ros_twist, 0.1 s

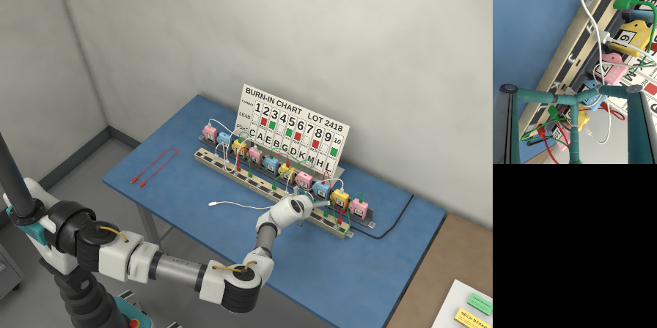R 724 -493 833, 74 2 -68, 68 3 74, 0, tips 0 -2 164, 7 3 167, -7 3 167. Base. Camera -272 -955 2300, 52 40 -75, 57 -82 -4

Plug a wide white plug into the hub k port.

twist: {linear: {x: -0.001, y: 0.002, z: 0.013}, angular: {x: 0.00, y: 0.00, z: 0.00}}
gripper: {position: 0.000}
thumb: {thumb_x: 0.000, thumb_y: 0.000, thumb_z: 0.000}
index: {index_x: 0.000, index_y: 0.000, index_z: 0.000}
middle: {middle_x: 0.000, middle_y: 0.000, middle_z: 0.000}
cmd_vel: {linear: {x: 0.000, y: 0.000}, angular: {z: 0.00}}
